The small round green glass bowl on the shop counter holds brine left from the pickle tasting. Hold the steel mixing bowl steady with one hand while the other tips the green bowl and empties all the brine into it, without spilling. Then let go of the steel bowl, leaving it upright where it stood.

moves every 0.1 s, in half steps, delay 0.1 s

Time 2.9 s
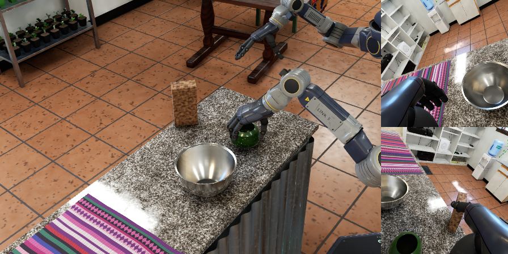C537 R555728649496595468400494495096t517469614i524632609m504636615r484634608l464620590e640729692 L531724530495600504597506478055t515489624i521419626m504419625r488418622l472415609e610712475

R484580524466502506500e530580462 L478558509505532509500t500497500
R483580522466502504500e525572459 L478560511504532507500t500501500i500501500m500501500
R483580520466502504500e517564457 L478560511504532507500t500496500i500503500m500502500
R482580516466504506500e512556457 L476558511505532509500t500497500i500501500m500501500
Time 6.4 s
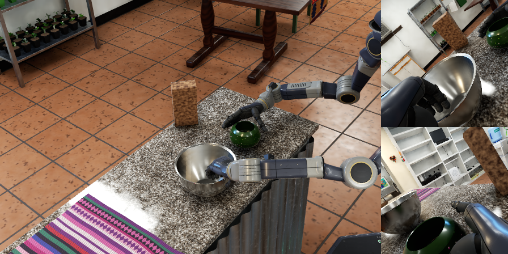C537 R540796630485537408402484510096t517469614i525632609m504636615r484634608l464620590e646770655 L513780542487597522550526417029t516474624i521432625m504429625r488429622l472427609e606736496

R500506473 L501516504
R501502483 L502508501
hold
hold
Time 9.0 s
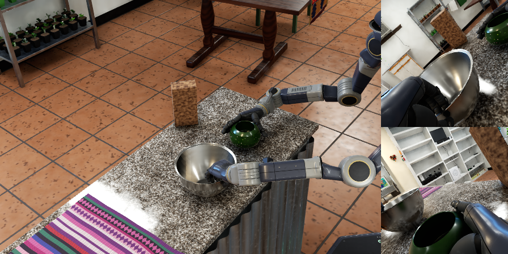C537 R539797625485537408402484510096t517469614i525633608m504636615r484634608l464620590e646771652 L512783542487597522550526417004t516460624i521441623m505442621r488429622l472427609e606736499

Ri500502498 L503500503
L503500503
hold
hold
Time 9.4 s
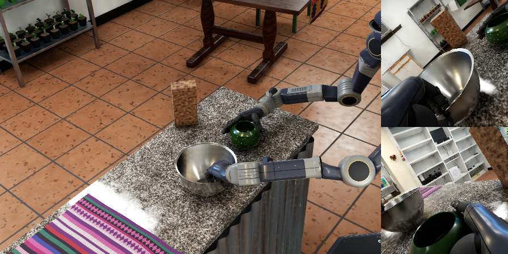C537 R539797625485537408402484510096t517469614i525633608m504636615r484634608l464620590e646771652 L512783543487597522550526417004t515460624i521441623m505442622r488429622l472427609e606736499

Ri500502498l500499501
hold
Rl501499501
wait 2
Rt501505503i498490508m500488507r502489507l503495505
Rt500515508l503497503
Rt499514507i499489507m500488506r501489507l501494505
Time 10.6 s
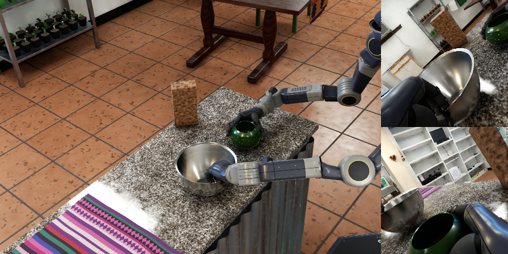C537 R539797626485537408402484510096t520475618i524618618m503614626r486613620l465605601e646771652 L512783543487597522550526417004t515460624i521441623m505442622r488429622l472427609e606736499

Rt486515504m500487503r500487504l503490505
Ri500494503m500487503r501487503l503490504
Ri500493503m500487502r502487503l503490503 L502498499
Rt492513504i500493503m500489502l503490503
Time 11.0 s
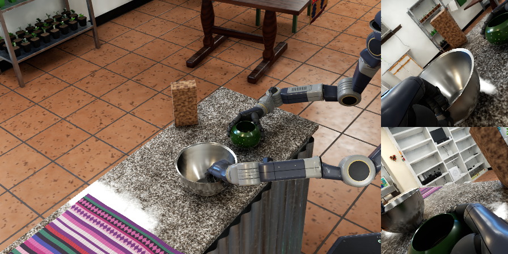C537 R539797625485537408402485510096t515478618i523615620m503611627r485607622l468594607e646771652 L512783543487597522550526417004t515460624i521441623m505442622r488429622l472427609e606736499

Rt493514504i500493503l503490502
R504502499
R504496499
R503490497
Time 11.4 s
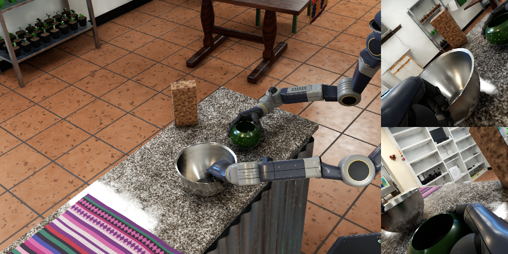C537 R539797626485537408402485510096t518480620i524615620m504611627r486607622l467589608e646771652 L512783543487597522550526417004t515460624i521441623m505442622r488429622l472427609e606736499

R501482498
R502474499m500488502l505494501
Rr502487503
R504490499t493512503
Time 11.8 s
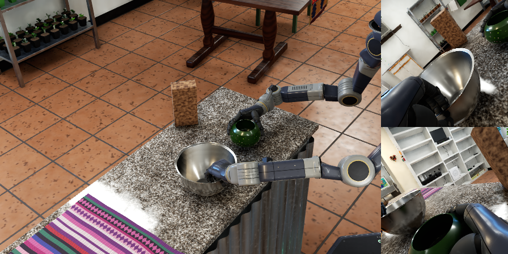C537 R539794625485537408402485510096t516480620i524615620m503611627r485607622l466589608e647771652 L512783543487597522550526417004t515460624i521441623m505442622r488429622l472427609e606736499

R502494499
hold
R502494499
R501482498
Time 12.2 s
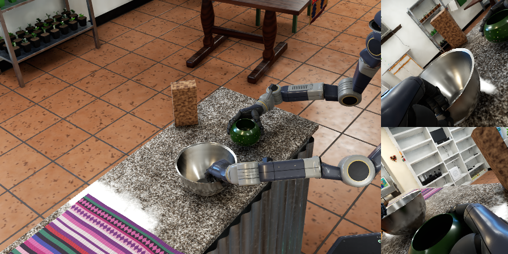C537 R539793625485537408402485510096t516480620i524614620m503611627r485607622l466589608e647771652 L512783543487597522550526417004t515460624i521441623m505442622r488429622l472427609e606736499

R499466496
R492446494
R487432491498500501500
R476422484496500499500e478484525
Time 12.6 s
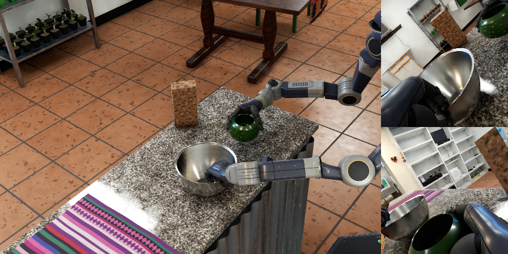C537 R537785624485537408402485510096t516480620i524614620m503611627r485607622l466589608e647771653 L512783543487597522550526417004t515460624i521441623m505442622r488429622l472427609e606736499

R467418479
R458422471498500499500
R449430463
R443440456
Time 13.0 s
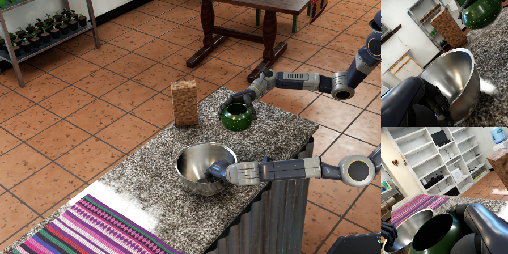C537 R529769619486535407401486510096t516480620i524614620m503611627r485607622l466589608e641767658 L512783543487597522550526417004t515460624i521441623m505442622r488429622l472427609e606736499

R438448454503502503500
R436456448513502509500e431460506
R435462444525500513500e428454503
R433468445528500517500e425452493
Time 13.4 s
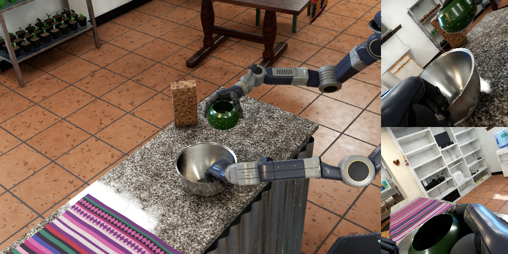C537 R515759608485540410402482509096t516480620i524614620m503611627r485607622l466589608e627759660 L512783543487597522550526417004t515460624i521441623m505442622r488429622l472427609e606736499

R431476443528502517500
R430482441530502516500
R432486441530502516500
R436490448527502515500
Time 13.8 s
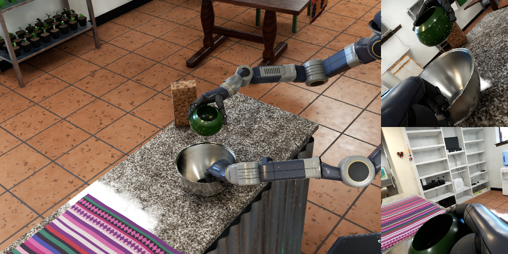C537 R499755596479556420405469503096t516480620i524614620m503611627r485607622l466589608e612749657 L512783543487597522550526417004t515460624i521441623m505442622r488429622l472427609e606736499

R445496454523502514500
R456498465518502511500
R472498477514502506500
R487498491507502504500
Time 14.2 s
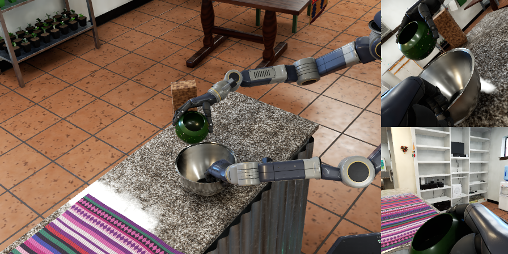C537 R487755587474566429408461498096t516480620i524614620m503611627r485607622l466589608e600741647 L512783543487597522550526417003t515460624i521441623m505442622r488429622l472427609e606736499

R499498498
hold
hold
hold
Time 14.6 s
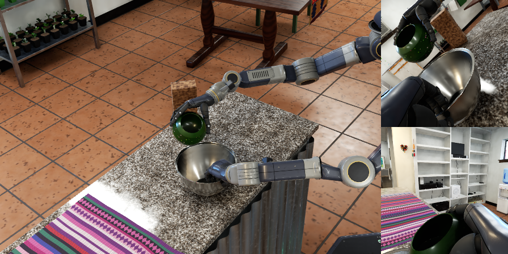C537 R486756586473567431408460498096t516480620i524614620m503611627r485607622l466589608e599739645 L512783543487597522550526417003t515460624i521441623m505442622r488429622l472427609e606737499

hold
R506496500
hold
hold
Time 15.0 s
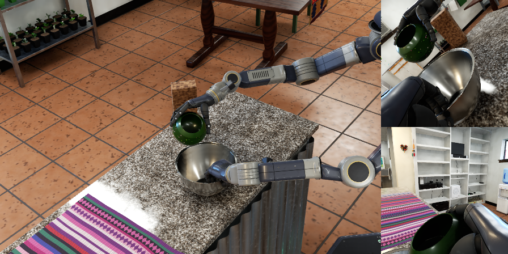C537 R486756586473567431408460498096t516480620i524614620m503611627r485607622l466589608e599739645 L512783543487597522550526417003t515460624i521441623m505442622r488429622l472427609e606736499

hold
R508496498509500503500
R509496495517500509500
R510494491523500514500e497488509
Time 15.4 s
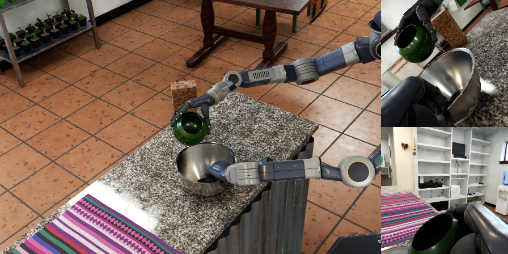C537 R486756586471569434409459496096t516480620i524614620m503611627r485607622l466589608e599739645 L512783543487597522550526417003t515460624i521441623m505442622r488429622l472427609e606736499

R513496488530500516500e496484514
R514496485532500517500e495484512
R514498483532500517500
R515498481532500517500
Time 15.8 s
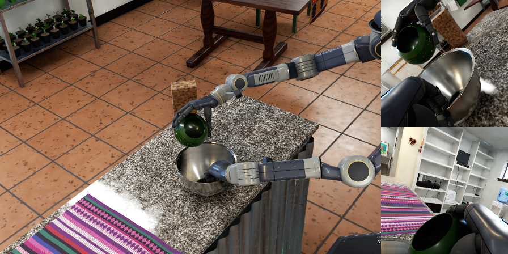C537 R488757584462578450415450486096t516480620i524614620m503611627r485607622l466589608e599737649 L512783543487597522550526417003t515460624i521441623m505442622r488429622l472427609e606736499

R515498481532500517500
R516500483530500516500
R514502483527498515500
R511500488525500513500
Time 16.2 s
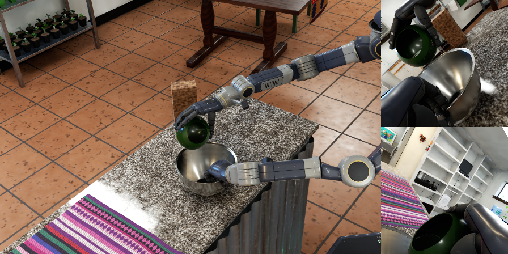C537 R490758581452582468421444474096t516480620i524614620m503611627r485607622l467589608e599737649 L512783543487597522550526417003t515460624i521441623m505442622r488429622l472427609e606736499

R510500491524500512500
R510500491522500510500
R507498489520500511500
R509498489520500511500
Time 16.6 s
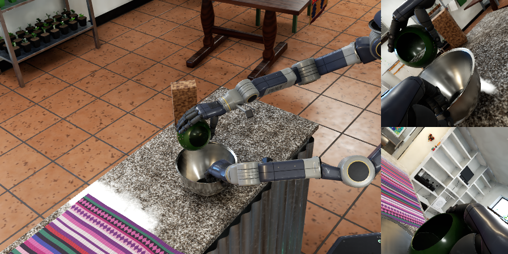C537 R490758579445582483426443464096t517480620i524614620m503611627r485607622l467589608e600740646 L512783543487597522550526417003t515460624i521441623m505442622r488429622l472427609e606736499

R510498491520500511500
R510498491518500511500
R510498491518500511500
R509498489520500511500
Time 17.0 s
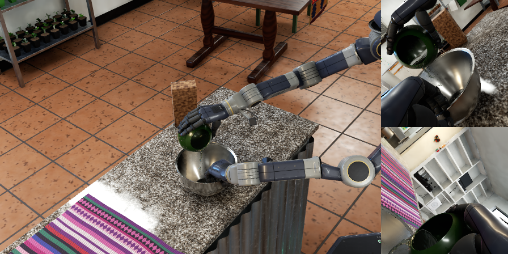C537 R491759577439579494431443456096t517480620i524614620m503611627r485607622l467589608e601743643 L512783543487597522550526417003t515460624i521441623m505442622r488429622l472427609e606736499

R509498489520500511500
R511500488520500511500
R511500488520500511500e497500489
R509498489517500509500
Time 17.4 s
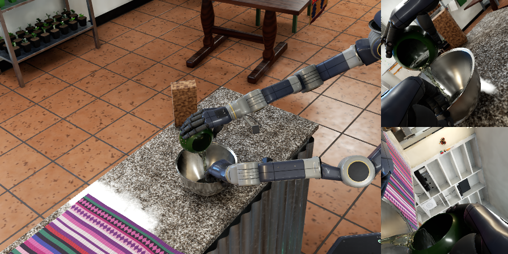C537 R493759575433574505435445447096t517480620i524614620m503611627r485607622l467589608e601745640 L512783543487597522550526417003t515460624i521441623m505442622r488429622l472427609e606736499

R508496491517500509500
R508498493520500511500
R508498491520500511500
R508500491520500511500
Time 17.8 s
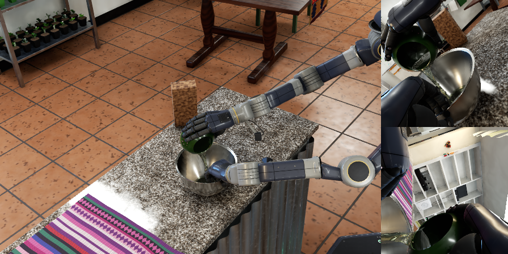C537 R493759574427567515439448440096t517480620i524614620m503611627r485607622l467589608e601745638 L512783543487597522550526417003t515460624i521441623m505442622r488429622l472427609e606736499

R508500491520500511500
R508500493520500511500
R508498493517500509500
R508498491517500509500
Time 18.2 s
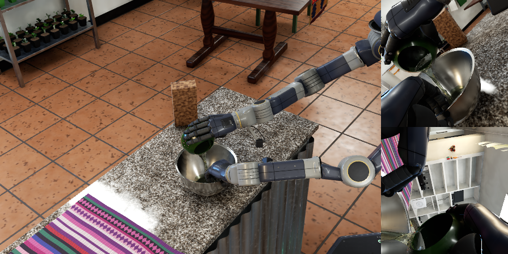C537 R494759572422558525443453432096t517480620i524614620m503611627r485607622l467589608e602746636 L512783543487597522550526417003t515460624i521441623m505442622r488429622l472427609e606736499

R508496491520500511500
R508498493520500511500
R508498493520500511500
R507498494520500511500
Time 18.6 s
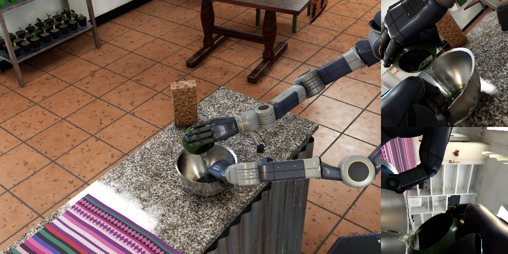C537 R495759571418548532447459426096t517480620i524615620m503611627r486607622l467589608e602747634 L512783543487597522550526417003t515460624i521441623m505442622r488429622l472427609e606736499

R505496496520500511500
R505494496522500512500
R507494496525500513500
R507494496525500513500
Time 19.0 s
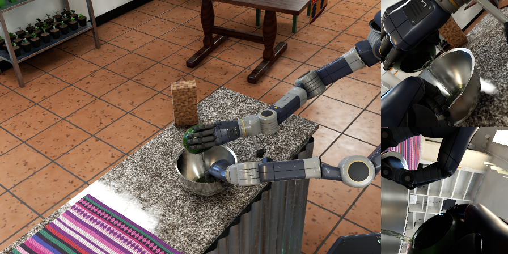C537 R495758570415535539450467420096t517480620i524615620m503611627r486607622l467589608e602747633 L512783543487597522550526417003t515460624i521441623m505442622r488429622l472427609e606736499

R505494496525500513500e492490494
R505492496525500515500
R505490496525500515500
R505492496527500513500
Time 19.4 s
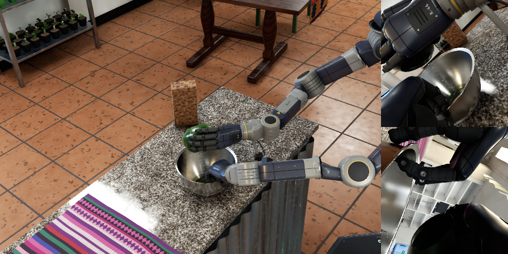C537 R496756569412518544453477415096t517480620i524615620m504611627r486607622l467589608e601746632 L512783543487597522550526417003t515460624i521441623m505442622r488429622l472427609e606736499

R505492496525500513500
R506494498520500511500
R504494499514500506500
R504494501507500504500
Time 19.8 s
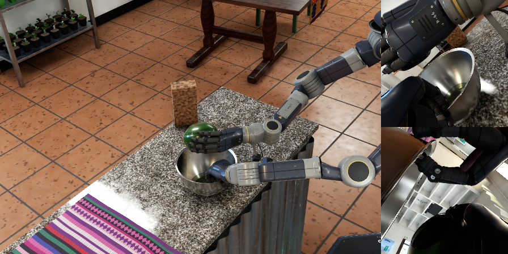C537 R496755568411503546454488412096t517480620i524615620m504611627r486607622l467589608e600745631 L512783543487597522550526417003t515460624i521441623m505442622r488429622l472427609e606736499

R504496501
hold
hold
hold
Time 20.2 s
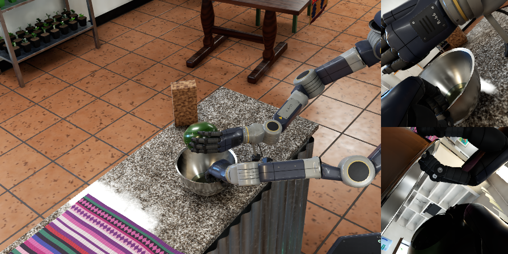C537 R496754568411500546455490411096t517480620i524615620m504611627r486607622l467589608e600745631 L512783543487597522550526417003t515460624i521441623m505442622r488429622l472427609e606736499

hold
hold
hold
hold
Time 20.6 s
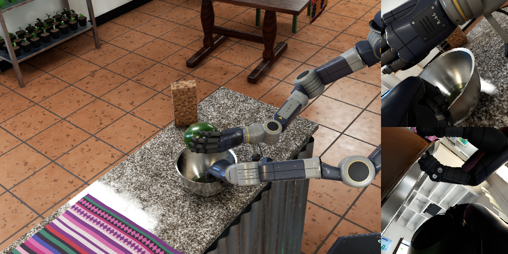C537 R496755568411501546455489411096t517480620i524615620m504611627r486607622l467589608e600745631 L512783543487597522550526417003t515460624i521441623m505442622r488429622l472427609e606736499

hold
R502498501493500496500
R501500504483500493500
R501502504476500488500
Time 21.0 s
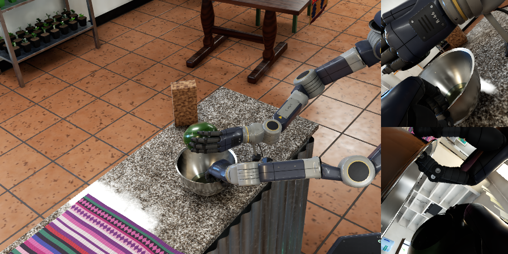C537 R496755568411504545454487412096t517480620i524615620m504611627r486607622l467589608e600745631 L512783543487597522550526417003t515460624i521441623m505442622r488429622l472427609e606736499

R500504506470500484500
R500504506468500483500
R498502507468500483500
R498502507468500483500
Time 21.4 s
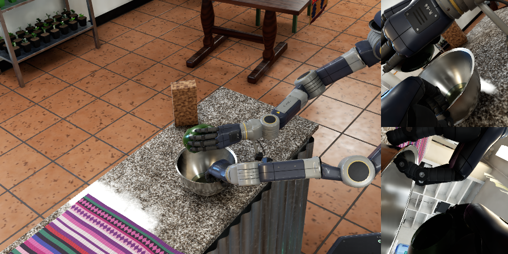C537 R496757569413525542452473417096t517480620i524615620m504611627r486607622l467589608e601747632 L512783543487597522550526417003t515460624i521441623m505442622r488429622l472427609e606736499

R498500509468500484500e498496507
R500500508468500484500e497496509
R498496509468500483500
R498496513466500483500
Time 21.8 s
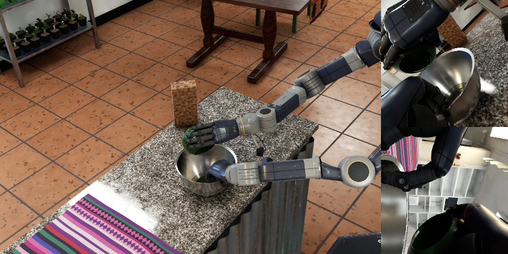C537 R495759570417545534448460425096t517480620i524615620m504611627r486607622l467589608e601747634 L512783543487597522550526417003t515460624i521441623m505442622r488429622l472427609e606736499

R496496516466500483500
R496496516468500483500
R496492514468500483500
R496494514468500483500
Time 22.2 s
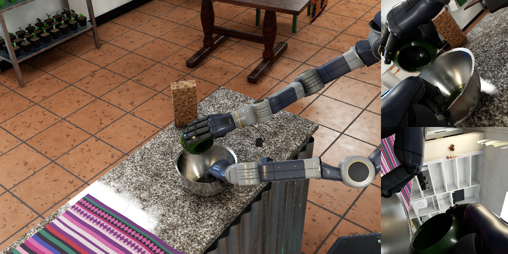C537 R493759573425563520441450436096t517480620i524615620m504611627r486607622l467589608e602747636 L512783543487597522550526417003t515460624i521441623m505442622r488429622l472427609e606736499

R496494516468500483500
R493492519468500483500
R493492519468500484500
R494492521468500484500e491480519
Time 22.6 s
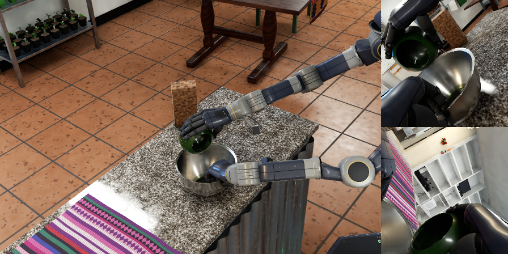C537 R492759576434575503434444449096t517480620i524615620m503611627r486607622l467589608e601745640 L512783543487597522550526417003t515460624i521441623m505442622r488429622l472427609e606736499

R495492518468500483500e490476522
R493492519468500483500e491476519
R499494519468500483500e496480520
R519492534468500483500e510492539
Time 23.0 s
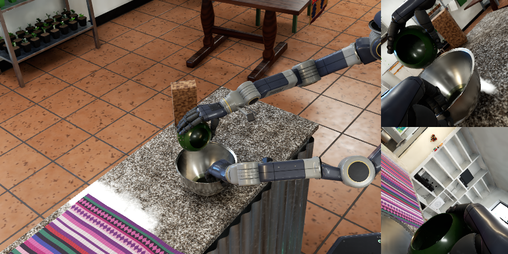C537 R490758579445582484427443463096t517480620i524615620m503611627r486607622l467589608e600741644 L512783543487597522550526417003t515460624i521441623m505442622r488429622l472427609e606736499

R543492546468500483500e527508557
R556494554466500483500e539518561
R560496553466500483500e546518557
R558500554468500483500
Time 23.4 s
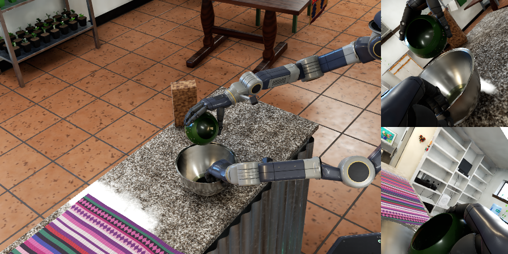C537 R499757588455581463419445478096t517480620i524615620m503611627r485607622l467589608e606743656 L512783543487597522550526417003t515460624i521441623m505442622r488429622l472427609e606736499

R558504554468498483500
R558508554467498481500
R558510554467500481500
R555516552468500483500
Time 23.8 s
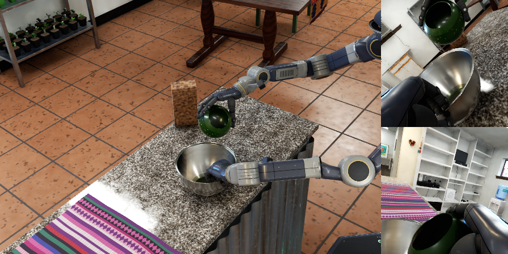C537 R511758599466575443412453490096t517480620i524615620m503611627r485607622l467589608e618748666 L512783543487597522550526417003t515460624i521441623m505442622r488429622l472427609e606736499

R555520552468498483500
R555524550468498483500
R552528549468500483500e555534496
R550536548467498481500
